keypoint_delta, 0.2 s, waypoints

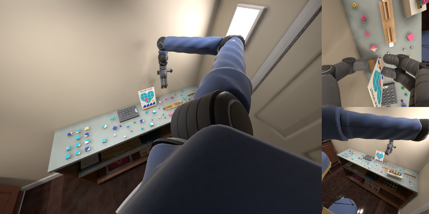R 18 643 845, 1 100 -2, 16 -2 -99, 28, tips 0 -26 159, 15 24 160, -15 24 160. Base. Head -58 48. Camera 878, 0 75 66, 100 0 0

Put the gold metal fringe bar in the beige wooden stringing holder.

R547524527499500500501502510t500500500i500500500m500500500 B500500500
